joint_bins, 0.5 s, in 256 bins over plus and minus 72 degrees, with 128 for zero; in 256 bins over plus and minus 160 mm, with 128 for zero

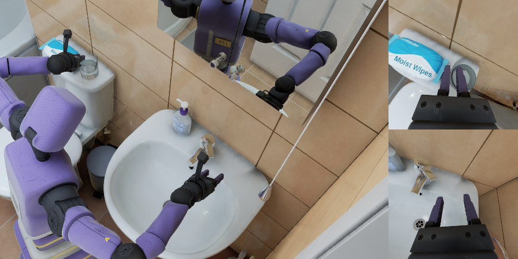R joints -22 118 29 108 -95 21 3, 490 -230 294, 81 29 -51, 51 -77 38, 39. L joints 90 108 -92 122 -143 55 79, 338 460 185, 61 50 -62, 67 -74 7, 12. Torso joints 237. Camera 42 -630 1494, 34 40 -85, 86 -50 11

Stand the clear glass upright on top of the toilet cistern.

129 128 128 129 128 128 128 148 128 130 130 131 130 130 126 99 128
